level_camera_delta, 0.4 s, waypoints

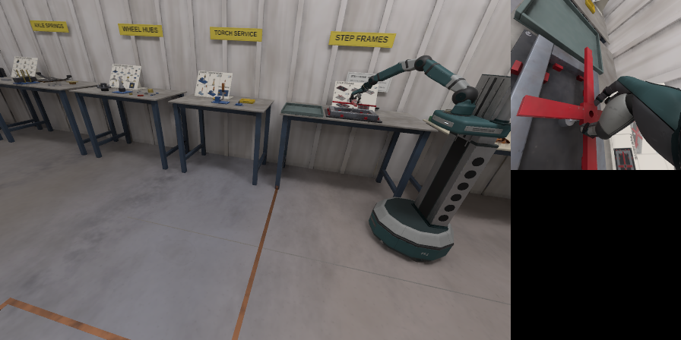R 922 338 2004, 13 98 16, -68 -2 73, 28, tips 16 17 124, 17 75 126, 6 45 63. Base. Camera 1313, 2 48 88, 100 -5 0

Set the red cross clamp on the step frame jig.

R501517501501500500485t502530492i502471491 B500500500
